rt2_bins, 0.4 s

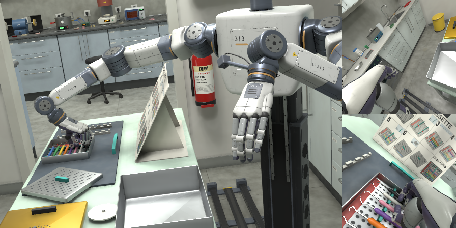R 295 -665 24, -3 -2 -100, -60 80 0, 3, tips 18 32 107, 19 57 107, 7 44 67, -10 41 60, -21 40 55. L 615 164 248, 0 0 -100, -100 0 0, 96, tips 15 12 123, 21 -106 124, 4 -106 125, -13 -107 122, -28 -104 102. Base. Camera 1487 538 631, -80 -52 -30, -51 85 -11

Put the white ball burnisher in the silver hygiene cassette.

0 128 129 135 128 128 128 239 128 128 128 128 130 129 128 128 128 128 128 128 128 128 128 128 128 128 128 128 128 0 128 128 128 128 128 128 128 128 128 128 128 128 128 128 128 128 128 128
